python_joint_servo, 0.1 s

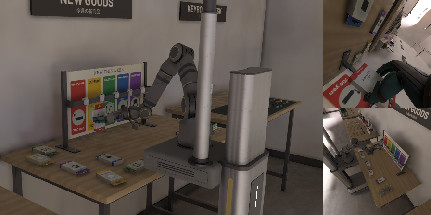R joints 42 41 30 123 -63 -55 -75, 554 33 159, 98 1 -19, -1 100 -1, 52, tips 13 6 105, 18 71 106, 3 71 106. Torso joints 575. Base. Camera -682 1275 622, 57 -79 -22, -81 -59 3
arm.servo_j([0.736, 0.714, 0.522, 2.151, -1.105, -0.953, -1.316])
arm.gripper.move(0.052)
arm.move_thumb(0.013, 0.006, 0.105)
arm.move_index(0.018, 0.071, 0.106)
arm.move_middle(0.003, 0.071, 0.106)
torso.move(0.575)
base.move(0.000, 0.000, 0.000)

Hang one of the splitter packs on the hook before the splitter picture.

arm.servo_j([0.731, 0.727, 0.520, 2.139, -1.104, -0.956, -1.325])
arm.gripper.move(0.037)
arm.move_thumb(0.014, 0.022, 0.104)
arm.move_index(0.017, 0.060, 0.105)
arm.move_middle(0.003, 0.066, 0.105)
